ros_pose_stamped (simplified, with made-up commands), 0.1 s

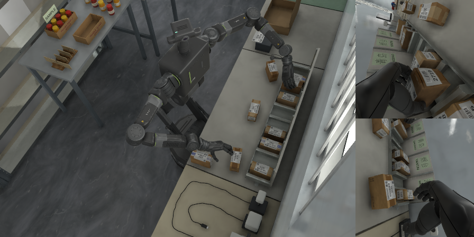R 451 -296 194, 56 -9 -82, 43 88 19, 69, tips 15 5 124, 21 89 125, 4 89 125, -12 90 121, -27 91 109. L 514 397 122, 55 11 -83, -19 98 0, 52, tips 16 -12 124, 22 -78 125, 4 -79 125, -12 -78 122, -27 -83 109. Base. Camera 862 -909 1888, -39 34 -86, 79 60 -12
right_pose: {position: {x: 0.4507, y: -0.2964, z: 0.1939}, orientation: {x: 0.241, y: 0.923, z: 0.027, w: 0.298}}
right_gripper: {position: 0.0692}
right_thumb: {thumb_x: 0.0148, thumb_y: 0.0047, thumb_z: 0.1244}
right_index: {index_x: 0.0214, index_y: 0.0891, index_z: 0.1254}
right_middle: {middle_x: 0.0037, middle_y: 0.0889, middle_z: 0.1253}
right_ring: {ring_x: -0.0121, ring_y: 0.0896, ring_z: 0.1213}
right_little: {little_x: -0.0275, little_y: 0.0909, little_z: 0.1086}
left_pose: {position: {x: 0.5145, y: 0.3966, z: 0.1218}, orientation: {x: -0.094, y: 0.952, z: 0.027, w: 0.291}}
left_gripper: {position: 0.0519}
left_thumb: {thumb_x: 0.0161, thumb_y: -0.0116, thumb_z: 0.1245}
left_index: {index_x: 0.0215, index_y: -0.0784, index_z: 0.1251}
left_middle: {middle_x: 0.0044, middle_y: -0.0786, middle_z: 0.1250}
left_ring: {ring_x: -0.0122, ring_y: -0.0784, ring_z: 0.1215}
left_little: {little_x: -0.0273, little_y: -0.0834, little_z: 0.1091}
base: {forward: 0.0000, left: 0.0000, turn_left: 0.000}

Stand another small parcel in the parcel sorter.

right_pose: {position: {x: 0.4507, y: -0.2965, z: 0.1939}, orientation: {x: 0.241, y: 0.923, z: 0.028, w: 0.298}}
right_gripper: {position: 0.0694}
right_thumb: {thumb_x: 0.0149, thumb_y: 0.0044, thumb_z: 0.1244}
right_index: {index_x: 0.0214, index_y: 0.0892, index_z: 0.1254}
right_middle: {middle_x: 0.0037, middle_y: 0.0882, middle_z: 0.1254}
right_ring: {ring_x: -0.0121, ring_y: 0.0898, ring_z: 0.1213}
right_little: {little_x: -0.0282, little_y: 0.0905, little_z: 0.1087}
left_pose: {position: {x: 0.5158, y: 0.3968, z: 0.1174}, orientation: {x: -0.094, y: 0.952, z: 0.028, w: 0.291}}
left_gripper: {position: 0.0374}
left_thumb: {thumb_x: 0.0157, thumb_y: -0.0247, thumb_z: 0.1226}
left_index: {index_x: 0.0212, index_y: -0.0718, index_z: 0.1244}
left_middle: {middle_x: 0.0041, middle_y: -0.0754, middle_z: 0.1245}
left_ring: {ring_x: -0.0118, ring_y: -0.0755, ring_z: 0.1208}
left_little: {little_x: -0.0273, little_y: -0.0839, little_z: 0.1090}
base: {forward: 0.0000, left: -0.0001, turn_left: 0.000}
